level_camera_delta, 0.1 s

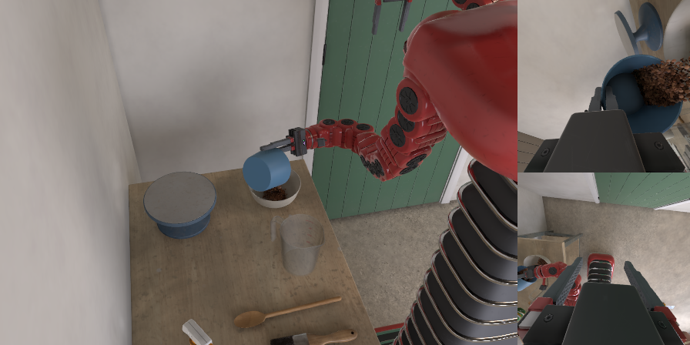R 407 735 1419, 0 100 0, 98 0 21, 80. L 14 964 1096, -88 -9 -47, 11 91 -39, 7. Camera 2047, 0 69 72, 100 0 0

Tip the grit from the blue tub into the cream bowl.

R500500500500500500500 L505502508493504504493
